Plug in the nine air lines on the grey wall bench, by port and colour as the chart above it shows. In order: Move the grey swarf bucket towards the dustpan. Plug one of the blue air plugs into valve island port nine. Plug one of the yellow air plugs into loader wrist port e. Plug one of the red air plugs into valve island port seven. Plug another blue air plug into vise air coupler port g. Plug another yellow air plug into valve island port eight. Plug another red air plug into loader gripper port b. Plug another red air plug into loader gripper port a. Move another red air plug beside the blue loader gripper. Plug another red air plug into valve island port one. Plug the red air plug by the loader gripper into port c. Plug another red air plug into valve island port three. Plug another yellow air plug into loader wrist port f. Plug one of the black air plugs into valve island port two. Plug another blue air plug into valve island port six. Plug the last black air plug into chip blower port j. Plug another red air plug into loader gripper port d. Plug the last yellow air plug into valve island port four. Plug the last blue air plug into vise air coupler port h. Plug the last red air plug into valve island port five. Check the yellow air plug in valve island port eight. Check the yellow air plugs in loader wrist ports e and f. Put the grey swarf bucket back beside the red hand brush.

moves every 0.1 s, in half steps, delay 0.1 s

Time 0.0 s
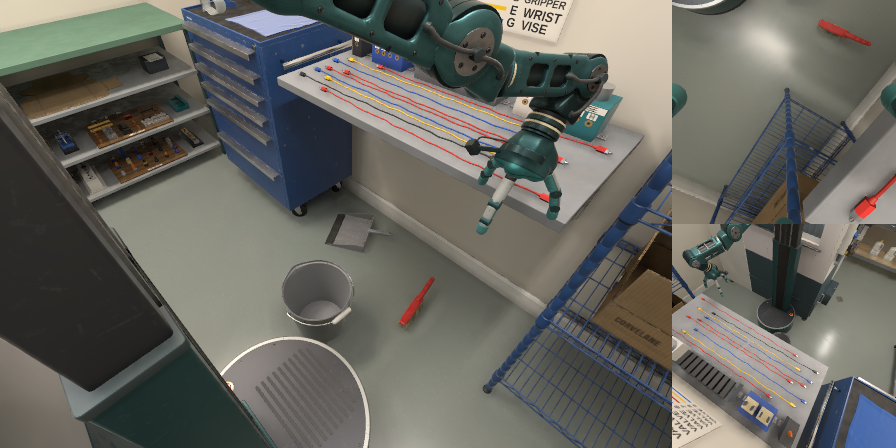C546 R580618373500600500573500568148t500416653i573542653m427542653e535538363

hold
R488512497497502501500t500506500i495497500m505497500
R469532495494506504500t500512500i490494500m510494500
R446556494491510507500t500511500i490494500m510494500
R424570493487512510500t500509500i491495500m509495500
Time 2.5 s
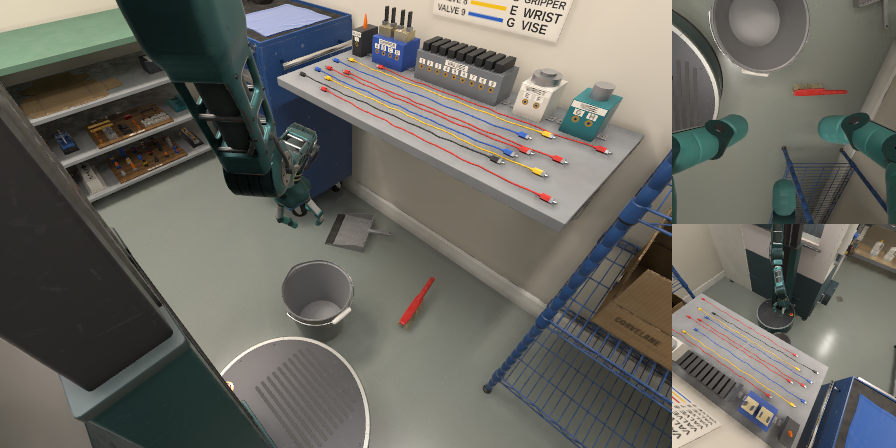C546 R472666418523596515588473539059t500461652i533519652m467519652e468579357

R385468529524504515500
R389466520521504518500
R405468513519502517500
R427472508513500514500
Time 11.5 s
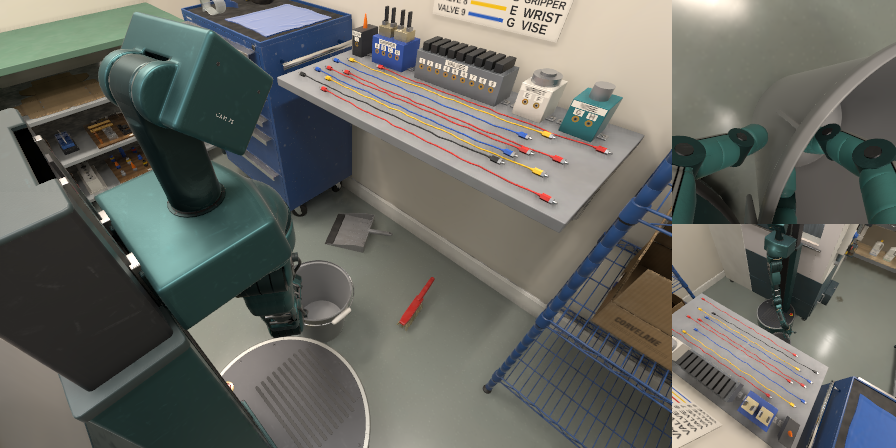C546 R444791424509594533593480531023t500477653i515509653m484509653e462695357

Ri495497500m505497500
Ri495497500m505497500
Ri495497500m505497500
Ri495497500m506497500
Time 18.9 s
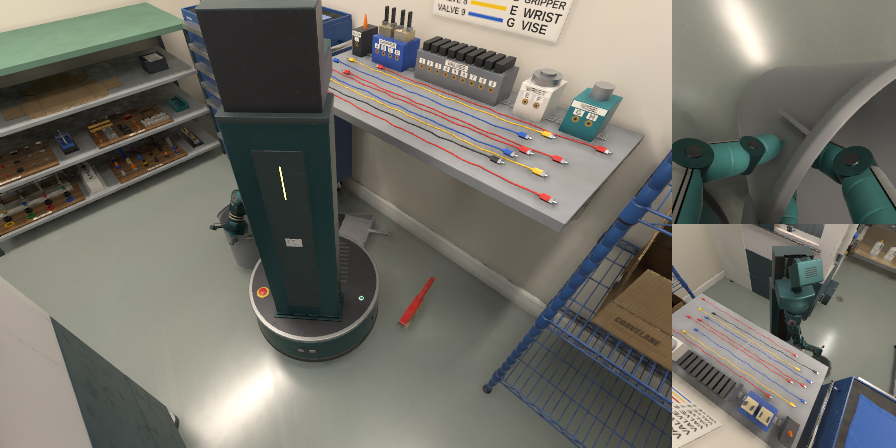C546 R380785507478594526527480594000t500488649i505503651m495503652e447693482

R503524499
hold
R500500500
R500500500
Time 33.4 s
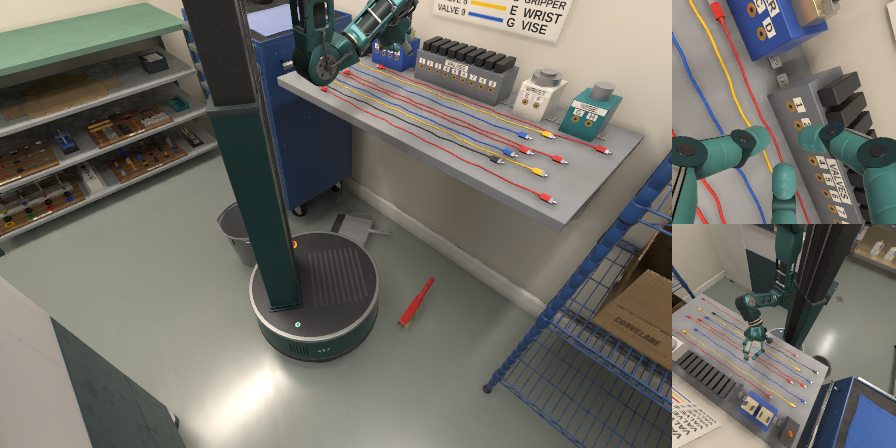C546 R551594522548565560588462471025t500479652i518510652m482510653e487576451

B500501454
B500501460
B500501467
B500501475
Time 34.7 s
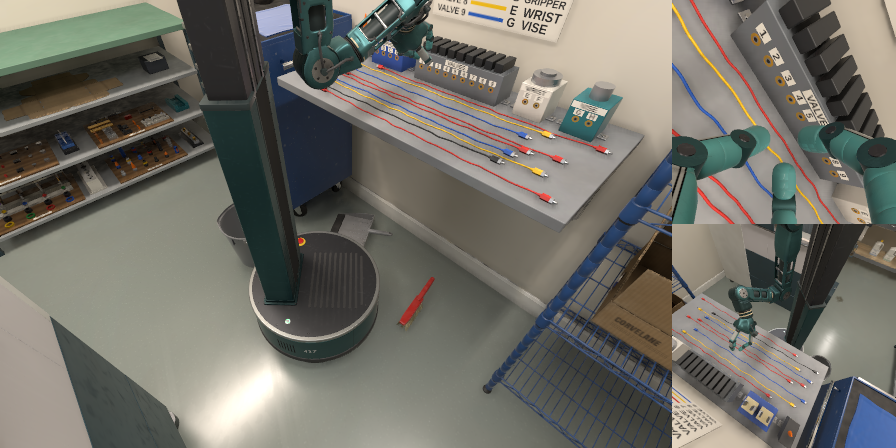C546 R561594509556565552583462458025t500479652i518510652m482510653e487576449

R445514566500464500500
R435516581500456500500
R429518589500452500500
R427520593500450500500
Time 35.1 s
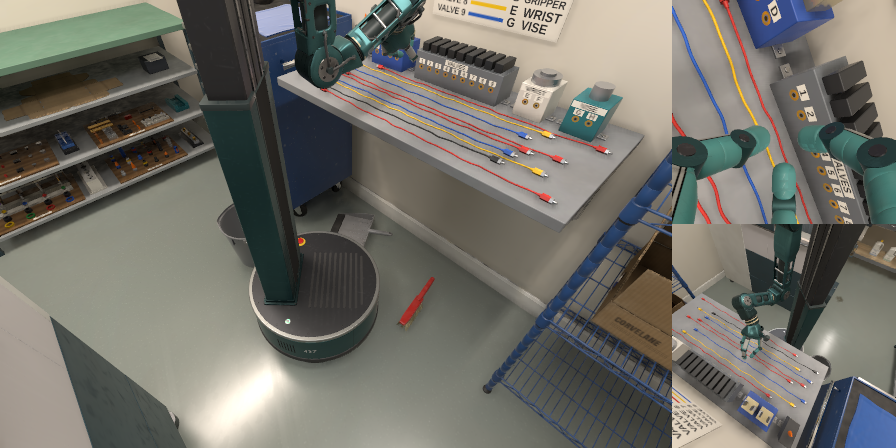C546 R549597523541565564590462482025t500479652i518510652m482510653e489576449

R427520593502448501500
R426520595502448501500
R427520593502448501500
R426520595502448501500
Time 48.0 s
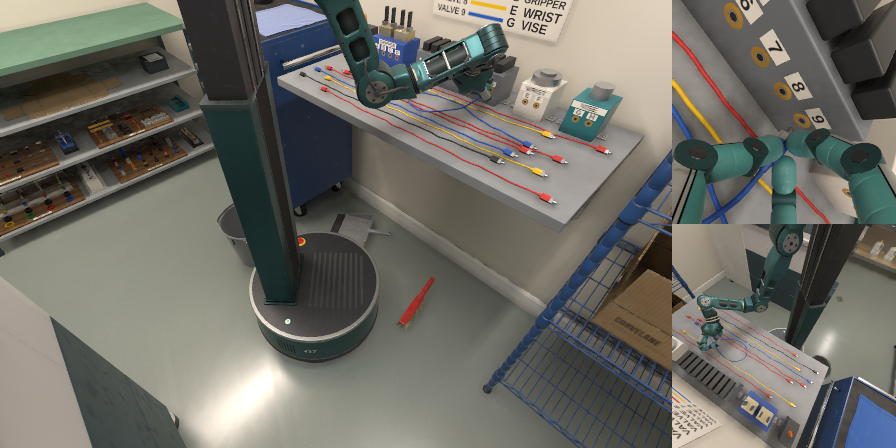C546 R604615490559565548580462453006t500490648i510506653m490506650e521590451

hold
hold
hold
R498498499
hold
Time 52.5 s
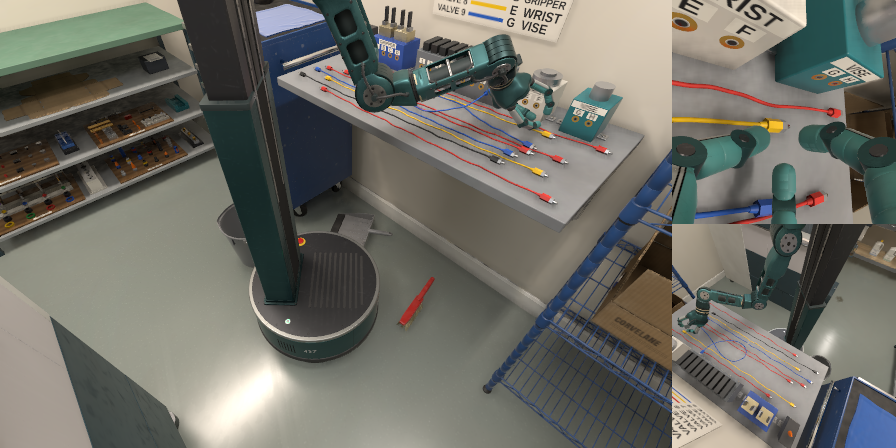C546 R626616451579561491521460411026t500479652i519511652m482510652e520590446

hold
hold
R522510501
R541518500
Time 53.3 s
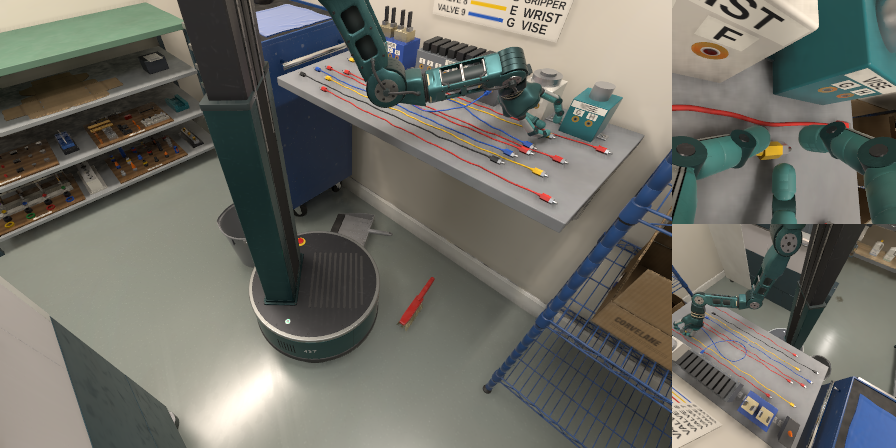C546 R635621450579561491521460411026t500479652i519511652m482510652e527587446

R500514500
hold
R494502493500492500500
R487502486500486500500t500499501
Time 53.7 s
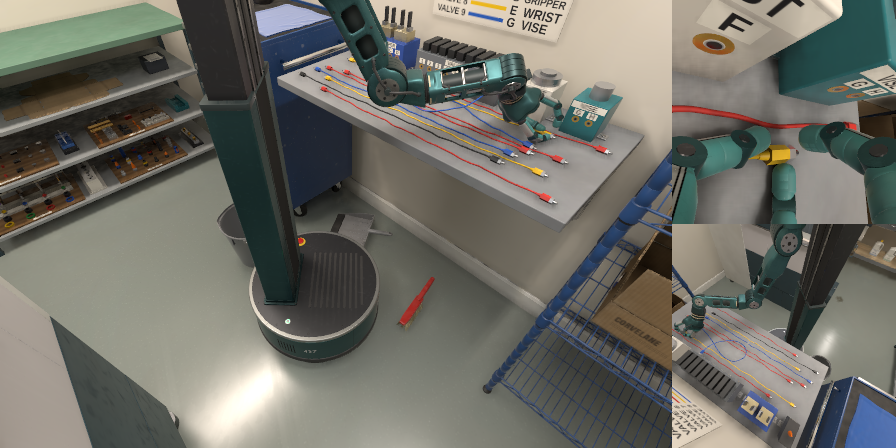C546 R635623450579560492521460411025t500480652i519511652m482510652e528586446

R483502479502482501500
R482500481502482501500t500498501
R482502481499480502500
R486502483499482502500
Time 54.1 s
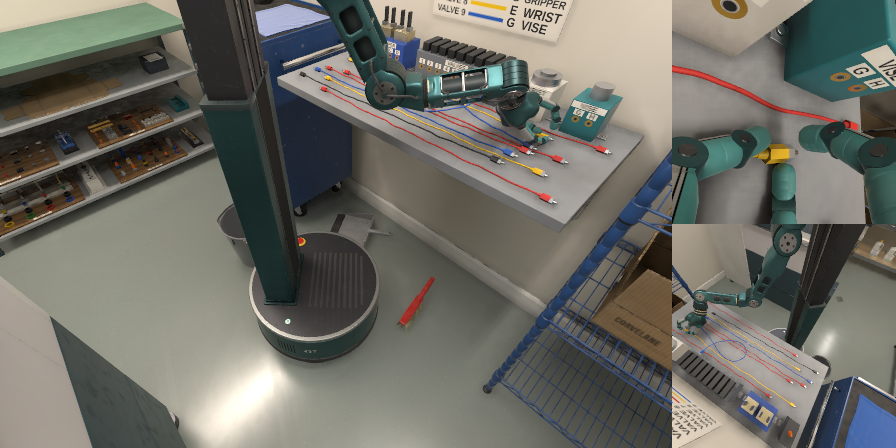C546 R632623447580560502532461414026t500479653i519511652m482510652e527587443

R491502485500484500500
R499502493500488500500
R509500504
R516496513
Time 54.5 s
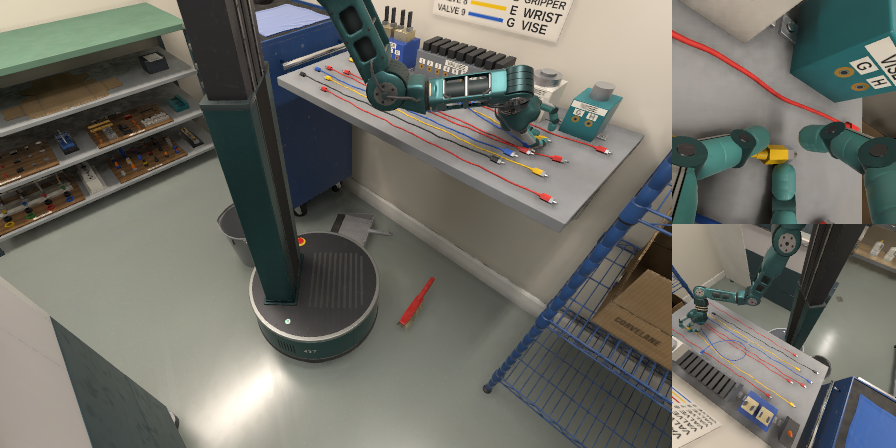C546 R631623445579560511541461418026t500479652i519511652m482510652e528586440

R512482514500504500500t500498500
R502470510500510500500t500499500
R489472510500522500500t500501500
R479482513500536500500
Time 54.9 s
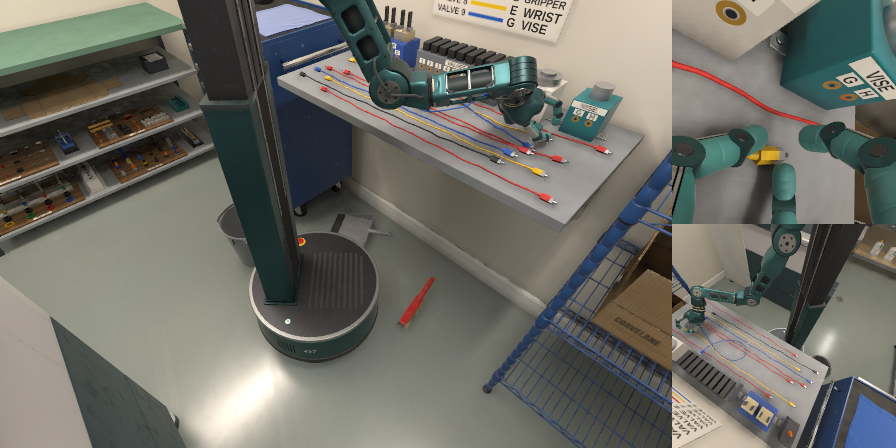C546 R632619448579561505535461415027t500478653i519511652m482510652e528586442

R475490513500546500500
R474492515498550499500
R477492514498550499500
R479492513501546498500
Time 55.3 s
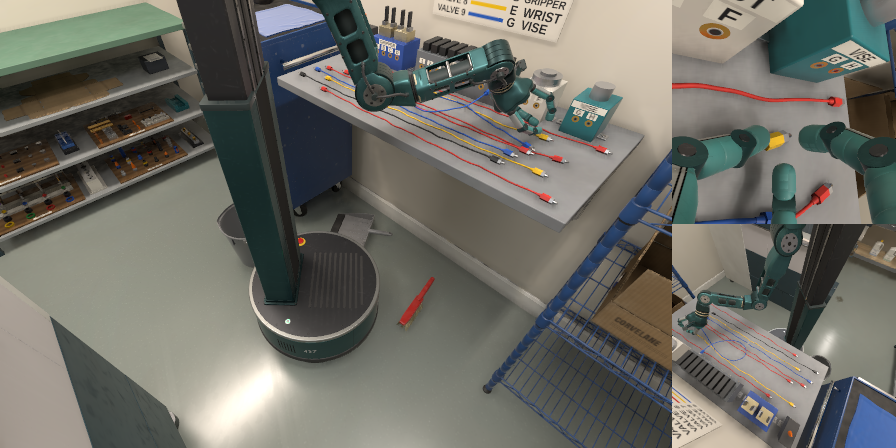C546 R627617449577561481509460409026t500479653i519511652m482510652e521590447

R483492510501538498500
R487494505500528500500
R493496501500516500500
hold
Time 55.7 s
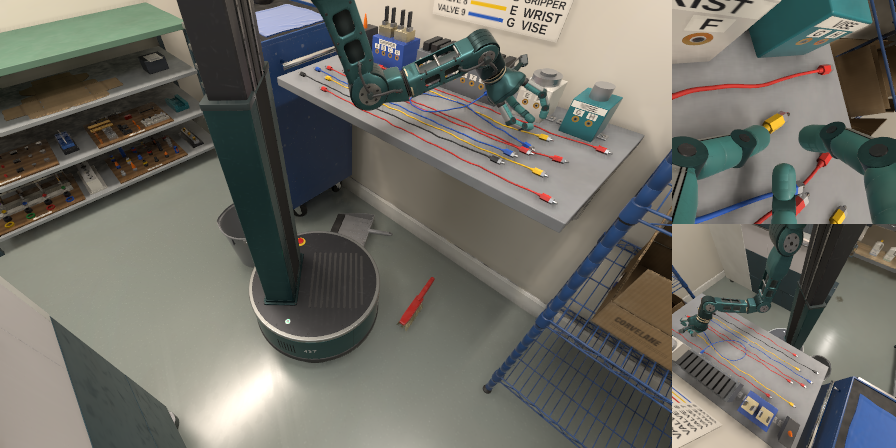C546 R623616450570561463486460409026t500479653i519511652m482510652e517591451

hold
R501500503
R504502502
R519512495500506500500
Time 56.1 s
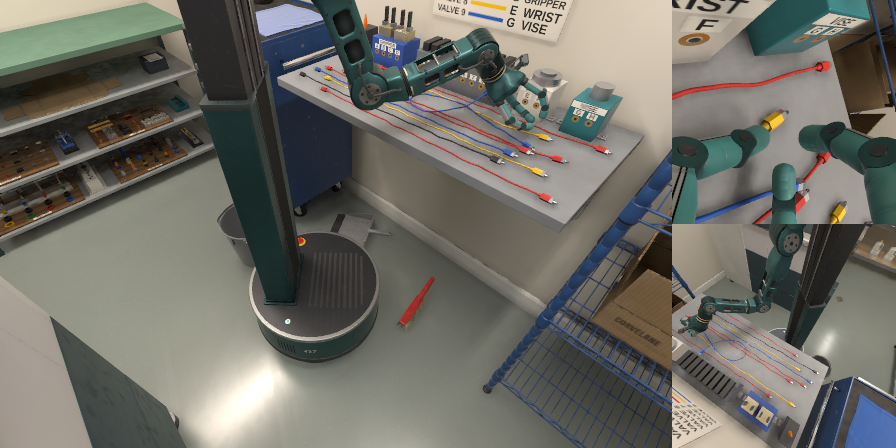C546 R623616451570560462485460409026t500479653i519511652m482510652e517591452

R536524487500512500500
R543532486500514500500
R538536488500512500500
R523534492
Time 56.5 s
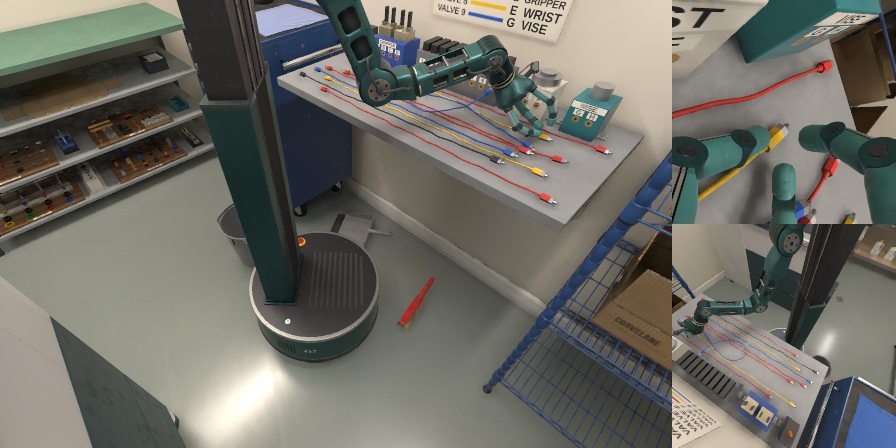C546 R630621448567561457478460411026t500479653i519511652m482510652e522589452

R508526497500502500500
R498518499t500499500
hold
Rt500497501
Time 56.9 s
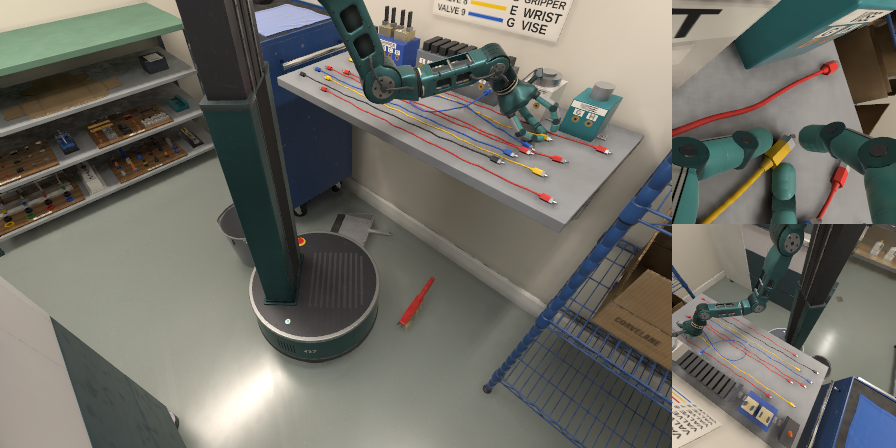C546 R632623448567559455476460411023t500481652i519511652m483510652e525588452

Rt500496501m498501501
Rt500497501
Rt500502501i496498500m502499501
hold
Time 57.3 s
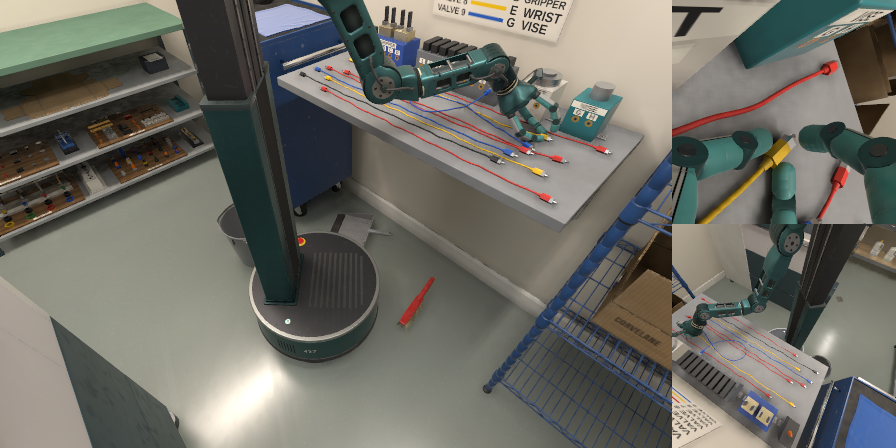C546 R632624448567559455476460411023t500481651i519511652m483510651e524588452

Rt500502501i496498500m502499501
Rt500498501i496497500m498501501
Ri496498500
Ri496497500
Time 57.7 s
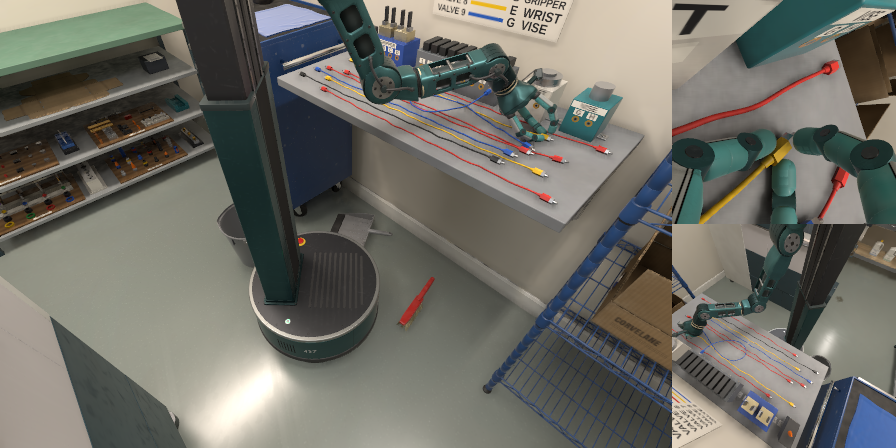C546 R632624448567560455476460411016t500484652i514508653m486508652e524588452

R497512497i495497500
hold
Ri495497500
Ri495497500
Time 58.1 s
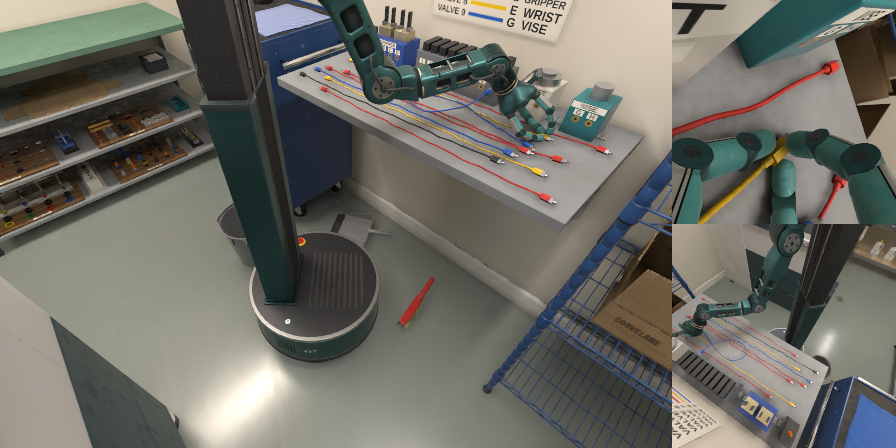C546 R632624448567560455476460411012t500484652i509505653m486508652e524588452

Ri495497500
Rt500510496i486492490m513493493
Rt500520489i475486478m526485483
Rt500527483i469482467m533481473
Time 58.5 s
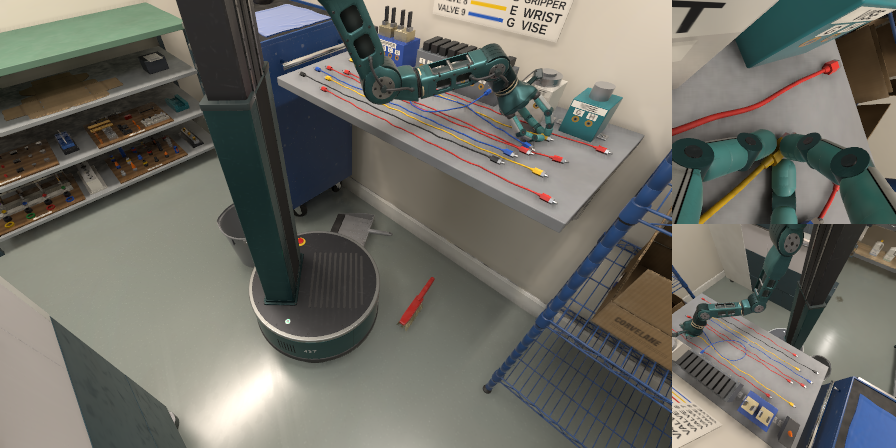C546 R632624447567560455476460411005t500486651i504503652m488507650e524588452

Ri471483470m530483475
Rm531482474
R497516503t500521486i473484473
hold
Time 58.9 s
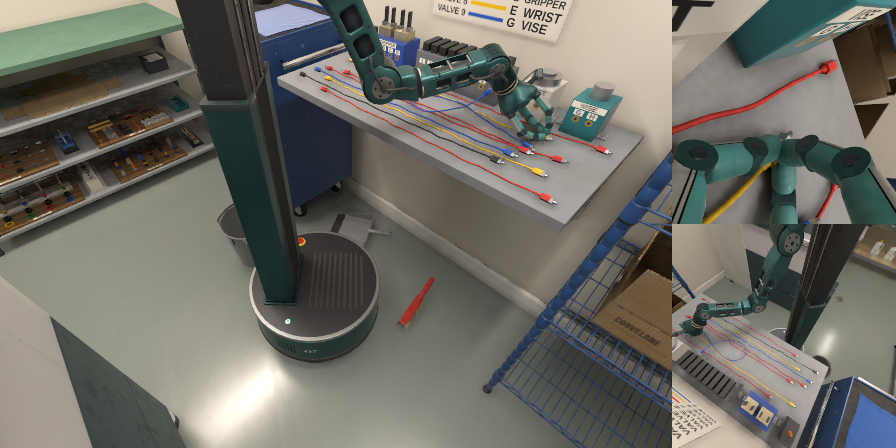C546 R632623447567559455476460412000t500490649i501501649m489506651e524588452

Ri476486478
Ri507504504
hold
Ri507504504
Rm530483474
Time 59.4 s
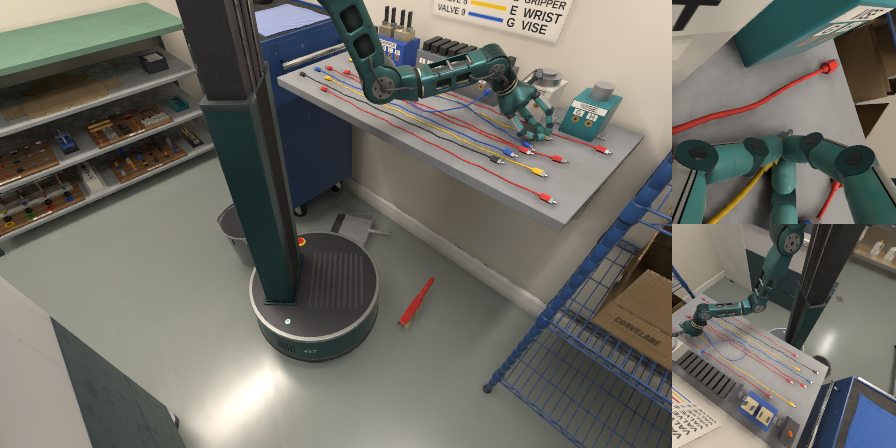C546 R632624447567559455476460412003t500490648i506504651m489506650e524588452

hold
hold
R497514501
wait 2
R497490501
R496468500501498503500
R494448498500486500500
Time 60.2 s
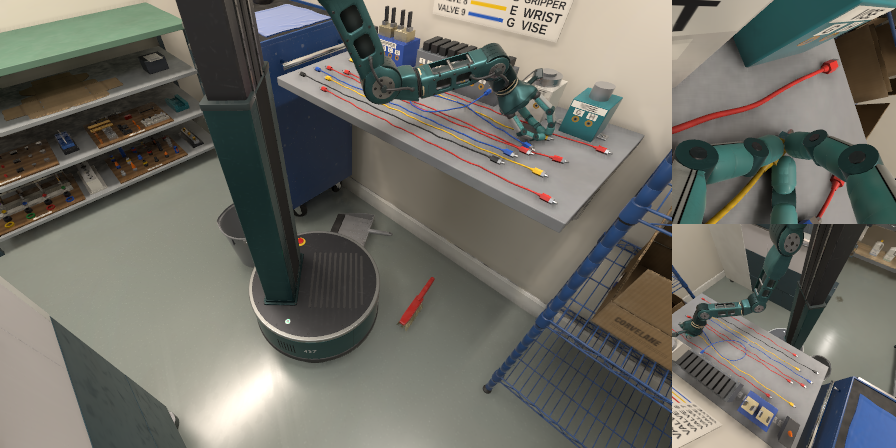C546 R632623447566560455476460411005t500490648i508505653m489506651e524588452

R486444496500472500500
R477450492500458500500
R475458493500450500500
R474464495500444500500
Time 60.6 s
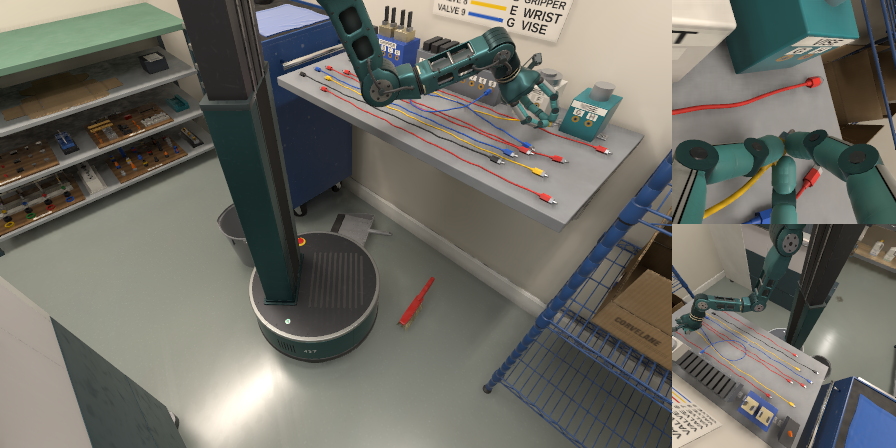C546 R629612447574561471496460408005t500491648i508505653m489506651e522589448

R475466498500444500500
R474474504500444500500
R473482512500444500500
R470494520500444500500
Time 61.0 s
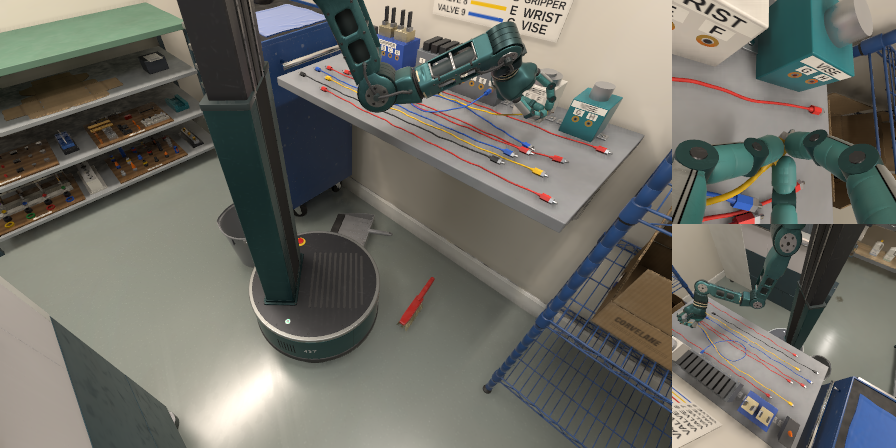C546 R624606448580560498527460413005t500491648i508505653m489506651e523589444

R467502525499444502500
R469506530499446502500
R473508536499448502500
R485520546499456502500
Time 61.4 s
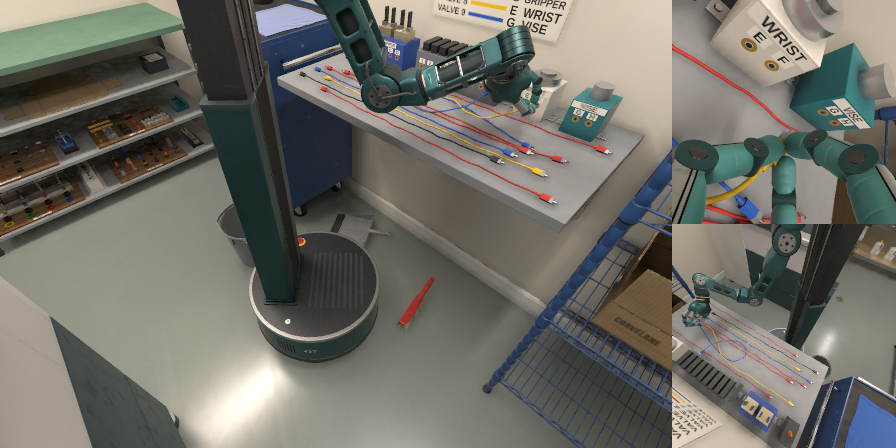C546 R618606454575560528559460430005t500491648i508505653m489506651e525587440

R498528554497464503500
R512532553497472507500
R521526546496480509500
R526522535
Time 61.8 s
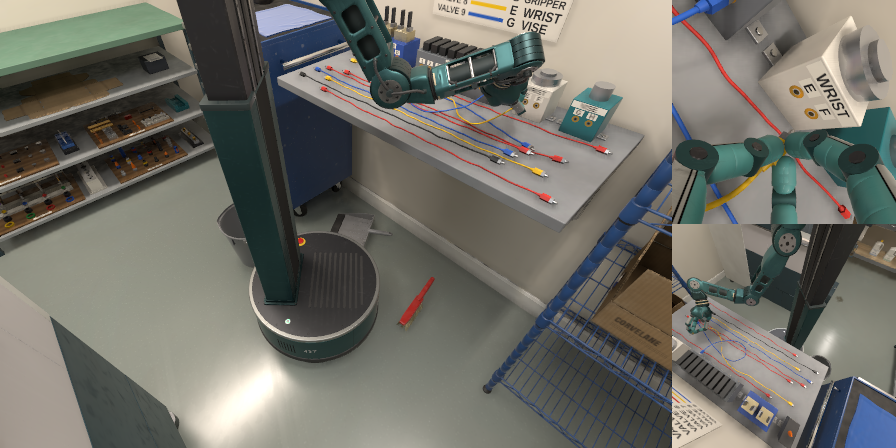C546 R616611464563562546576460449005t500491648i508505653m489506651e531584441

R526516526499496502500
R518508514
hold
R500500500
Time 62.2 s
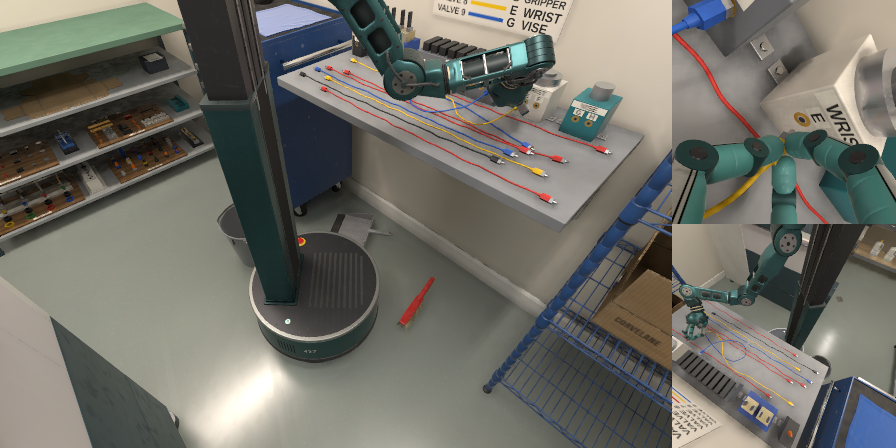C546 R621614470559565549580462453005t500491648i508505653m489506651e537581443

hold
hold
hold
R506500502497496501500
R510500507497492503500
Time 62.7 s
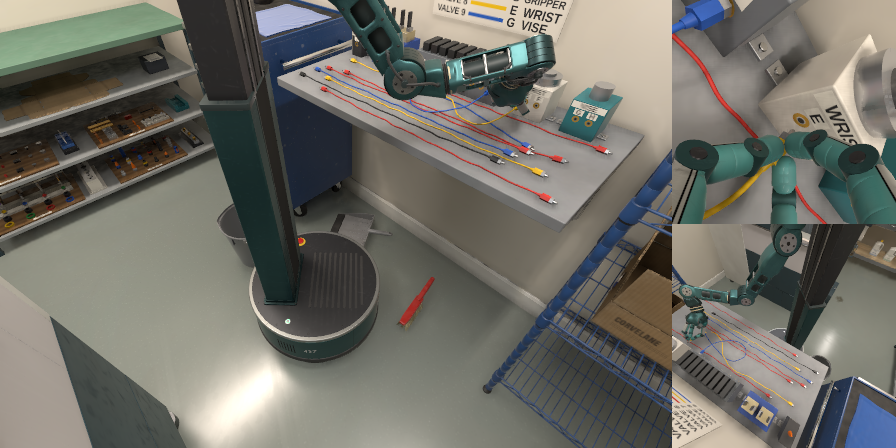C546 R621614470559565549580462453005t500491648i508505653m489506651e537581443

R515498511498492504500
R517500512499496502500
R517500512
R518498514
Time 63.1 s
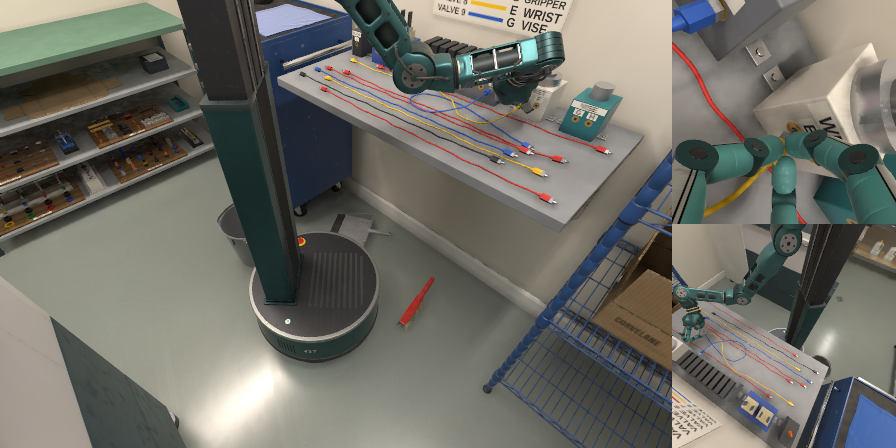C546 R624615472556566550583463458004t500491648i508505653m489506650e541578443

R520498520
R525498522
R524498521
R518498514
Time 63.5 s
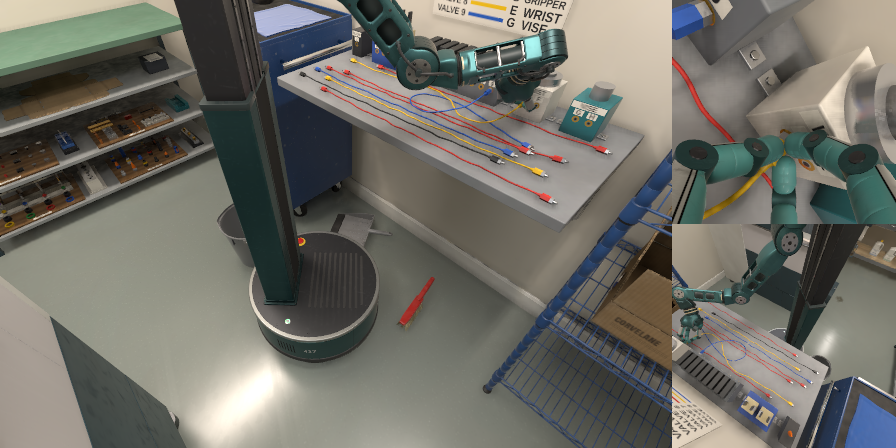C546 R626614474555567550583464458003t500491648i507504652m489506650e544576444

R511500509i504502501
R507500505i506503502
R502500501i507504502
R496502498i509505503
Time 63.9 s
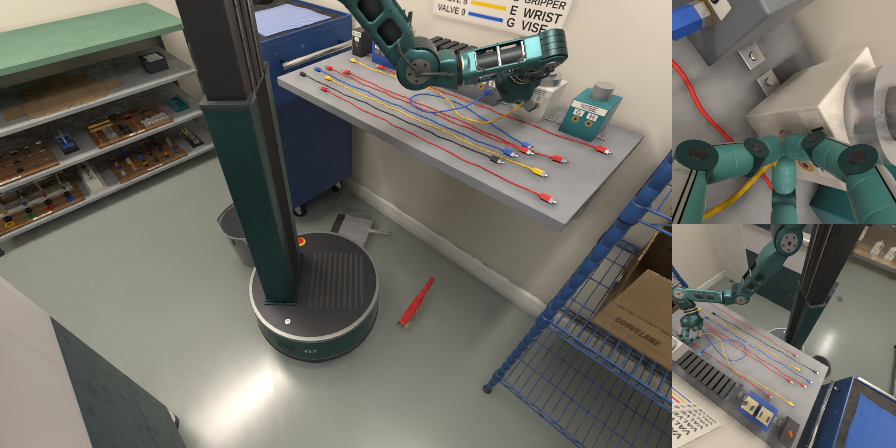C546 R626614474555567550583463458003t500491648i507504652m489506650e543576444

R496502498i510506504
R497500497i510506505
hold
hold
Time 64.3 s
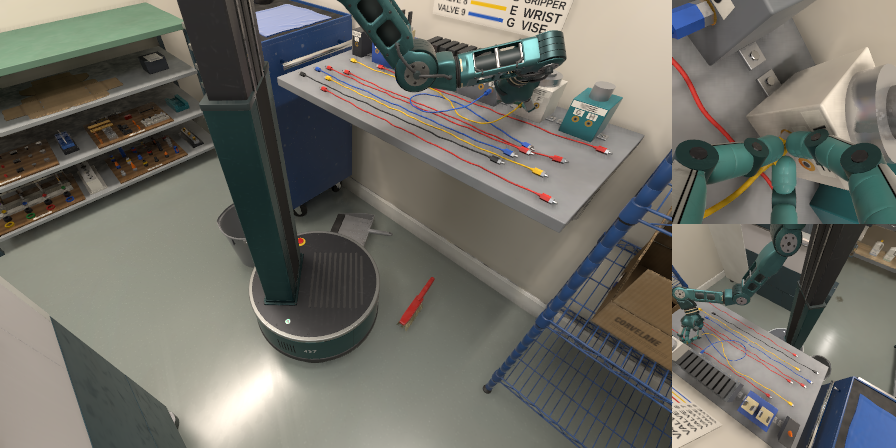C546 R625614473556566550582462457006t500491648i510506653m489506650e542577444

Ri499499499
Ri497499498
Rt500511494i499499499m517490489
R497500497t500501500i501501501m501500500
R496498494t500499500i503502501m499500500
Rt500498500i503502501m499501500
R492494492t500498499i503502500m498501499
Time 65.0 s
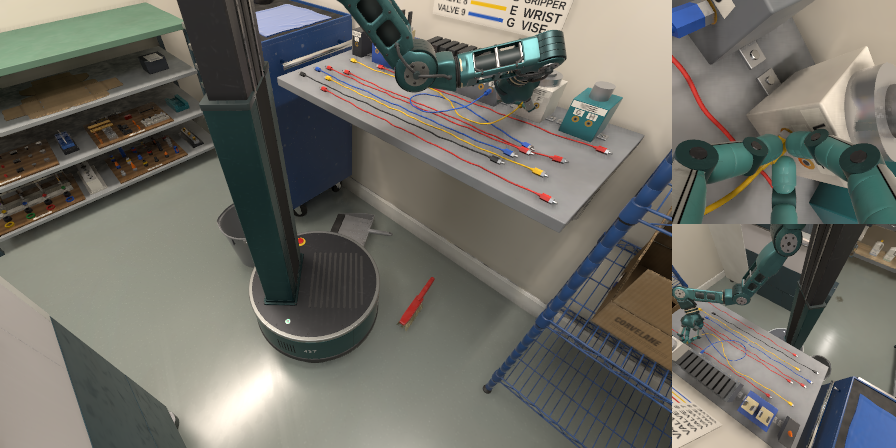C546 R625614473556566550582462458007t500489649i510506653m489507651e542577444

R487480490501500498500t500498500i503502500m497502500
R480468476502508494500t500497500i504502500m497502500
R472460455503518488500t500495502i507504500m496502501
R483466429504530491500t500495503
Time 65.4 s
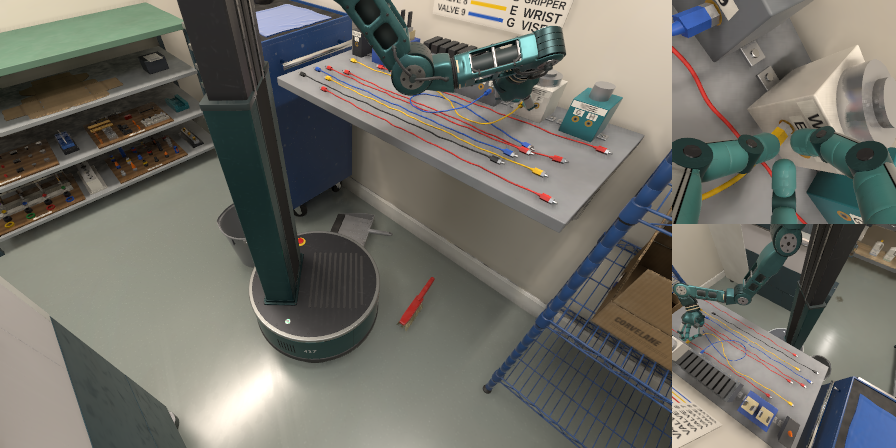C546 R622610469559564548580461454014t500486649i514508653m486508651e536581442

R514480408502538501500t500495503i504502500m497502502
R547494402500544509500t500496502
R564502408500548504500m498501501
R573508423500552500500
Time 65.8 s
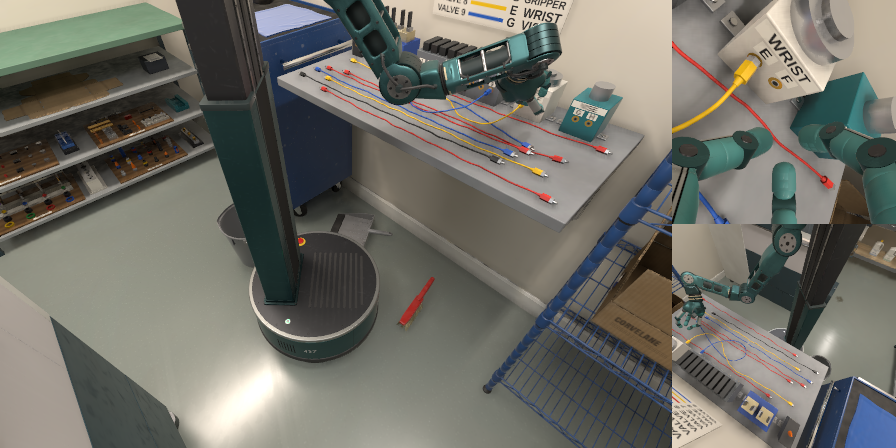C546 R626606450570564531565462434024t500480652i519511653m482510652e537580436

R579512434502554496500t500499500
R585512445501554494500
R589518451499552493500
R574528465498540495500
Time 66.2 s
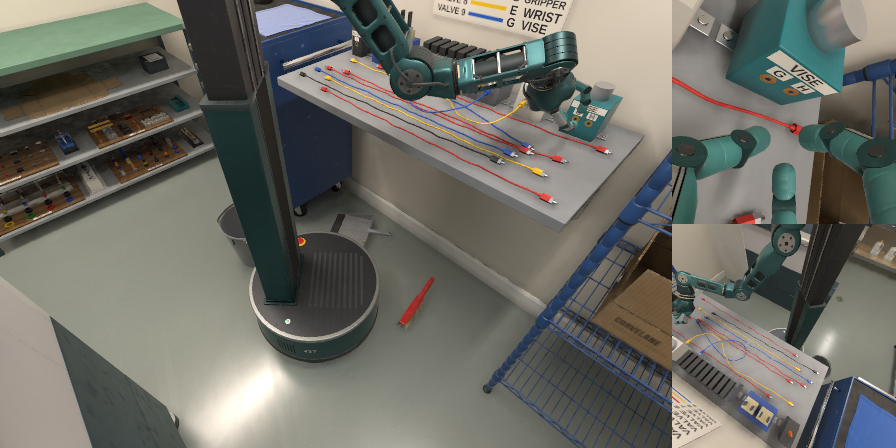C546 R643608436578562504535461415026t500479652i519511653m482510652e542576436

R544542480500522496500
R516540494499510497500
R503522499
hold
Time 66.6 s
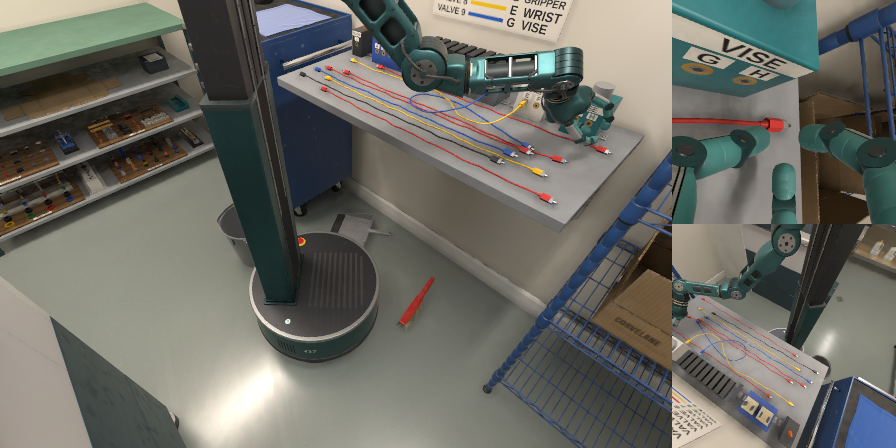C546 R651615432579561492521461410026t500479652i519511653m482510652e545573436

hold
hold
hold
R500498500e500512500
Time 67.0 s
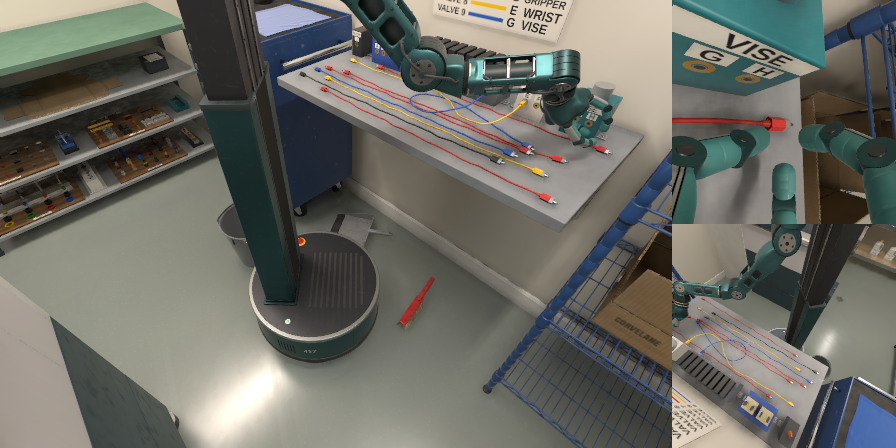C546 R651616432579561491520460411026t500479652i519511653m482510652e545574436

R499498502e500522500
Re501526498
R500500500e503520499
Re501512498
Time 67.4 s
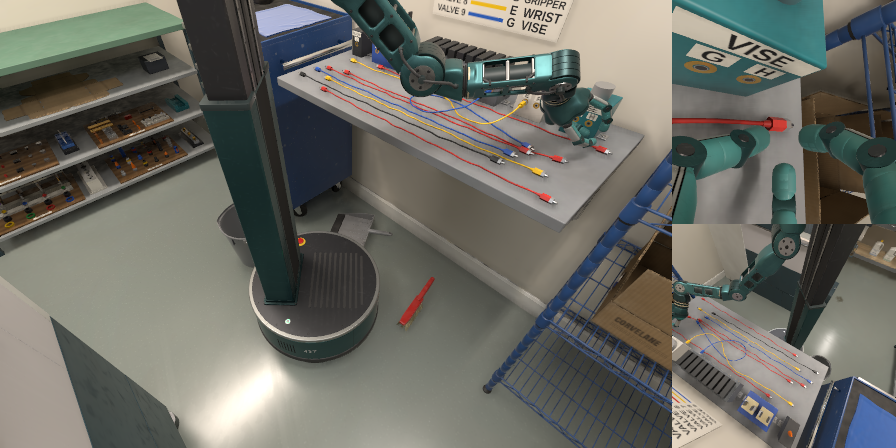C546 R651616432579561491521460411026t500479652i519511653m482510652e545577436

hold
hold
hold
R504502502
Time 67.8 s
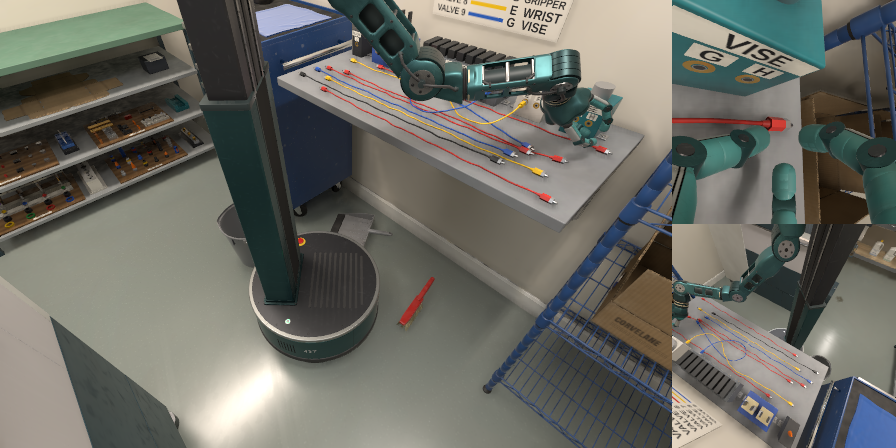C546 R651615432579561491521460411026t500479652i519511653m482510652e545578436

R522510501
R539518500
R546524498
R540528498
